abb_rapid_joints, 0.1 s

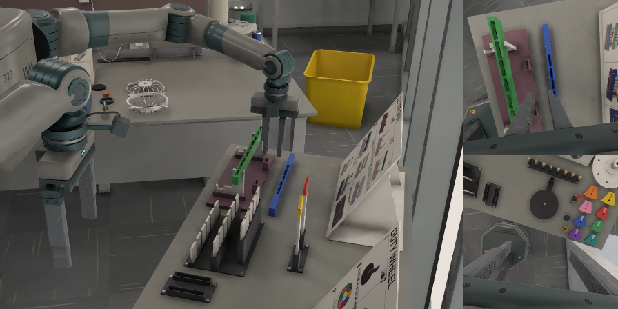R joints 104 79 -80 138 -70 103 -118, 364 -381 333, 0 0 -100, 0 -100 0, 128. L joints 83 50 -93 82 87 -81 -67, 669 392 113, -1 0 -100, 99 -16 -1, 30. Torso joints 735. Base. Camera 682 -1197 921, -7 88 -46, 100 9 2
T_ROB_R: MoveAbsJ [104.3,78.7,-80.2,138.3,-70.1,103.4,-117.8], vmax, fine, tool0;
T_ROB_R: g_MoveTo 128.0;
T_ROB_L: MoveAbsJ [82.7,49.5,-93.1,81.7,86.9,-81.0,-67.0], vmax, fine, tool0;
T_ROB_L: g_MoveTo 30.2;
Set_torso [735.3];
Set_base [0.0,0.0,0.0];

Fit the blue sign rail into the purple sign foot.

T_ROB_R: MoveAbsJ [104.3,78.8,-80.2,138.4,-70.0,103.4,-117.8], vmax, fine, tool0;
T_ROB_L: MoveAbsJ [79.6,44.2,-93.0,72.1,85.8,-77.8,-70.9], vmax, fine, tool0;
Set_base [0.0,-0.1,0.0];
